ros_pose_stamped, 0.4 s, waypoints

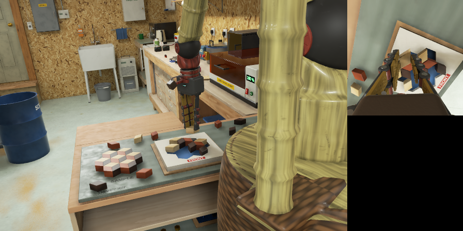R 575 -118 93, 0 -1 -100, -99 -12 0, 25. Base. Camera -221 449 499, 80 -49 -35, -55 -83 -7
pose: {position: {x: 0.5754, y: -0.1184, z: 0.0931}, orientation: {x: 0.748, y: -0.663, z: 0.001, w: 0.004}}
gripper: {position: 0.0246}
base: {forward: 0.0000, left: 0.0000, turn_left: 0.000}

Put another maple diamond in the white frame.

pose: {position: {x: 0.5782, y: -0.1024, z: 0.0901}, orientation: {x: 0.777, y: -0.630, z: -0.002, w: 0.001}}
gripper: {position: 0.0165}
base: {forward: 0.0004, left: 0.0008, turn_left: 0.000}
